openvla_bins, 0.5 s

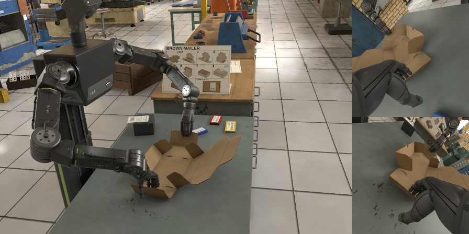R -115 286 1337, 3 94 34, 37 -33 87, 57, tips 12 4 105, 18 74 105, 4 73 106, -11 74 103, -23 76 91. L 51 71 1762, 10 85 52, 29 -52 80, 57, tips 12 -5 105, 18 -74 105, 3 -74 106, -11 -74 102, -23 -76 91. Base. Camera 900, -6 -90 -43

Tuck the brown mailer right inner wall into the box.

130 93 126 142 130 123 180 128 128 128 128 128 128 128 128 127 128 128 128 128 128 128 122 105 104 116 127 132 180 128 128 128 128 128 128 129 127 127 128 128 128 128 128 128 128 128 128
